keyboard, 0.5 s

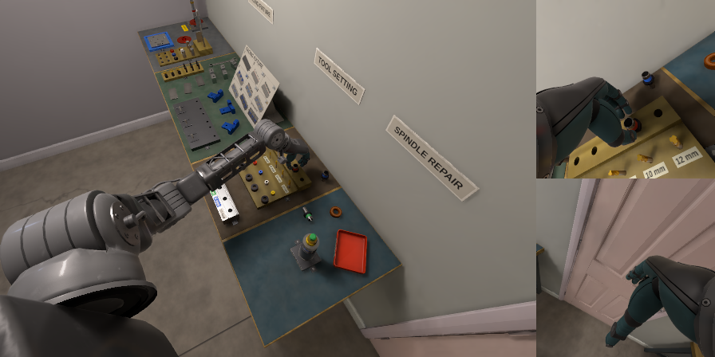R 345 300 -346, 0 100 0, 89 0 45, 96, tips 15 -12 123, 21 106 124, 4 106 125, -13 107 122. L 104 726 553, 0 100 0, -89 0 -45, 30, tips 15 -24 124, 24 -69 125, 7 -69 125, -10 -41 66. Base. Head 63 56. Camera 785, 0 83 56, 100 0 0

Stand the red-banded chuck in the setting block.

L> f8 x8 thumb 0 -1 1 index 0 5 0 middle 0 7 0
